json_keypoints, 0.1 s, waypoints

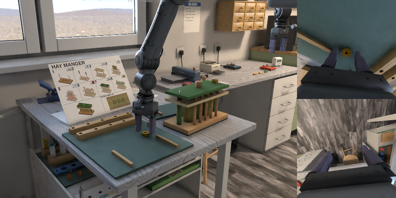R 254 -299 1042, 0 0 -100, 0 100 0, 94. L 255 611 788, 0 0 -100, 90 44 0, 52. Base. Camera -606 1207 1253, 78 -55 -30, -58 -81 0
{"right": {"points": [253.9, -298.8, 1162.4, 253.8, -356.0, 1042.5, 253.9, -242.0, 1042.3]}, "left": {"points": [254.7, 610.5, 908.1, 287.5, 626.8, 788.3, 222.7, 594.6, 788.0]}, "base": [0.0, 0.0, 0.000]}

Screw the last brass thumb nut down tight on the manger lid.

{"right": {"points": [253.8, -298.6, 1162.3, 253.9, -355.7, 1042.4, 253.9, -241.7, 1042.3]}, "left": {"points": [255.0, 610.6, 898.5, 287.8, 626.8, 778.7, 222.8, 594.8, 778.4]}, "base": [0.3, -0.6, 0.000]}
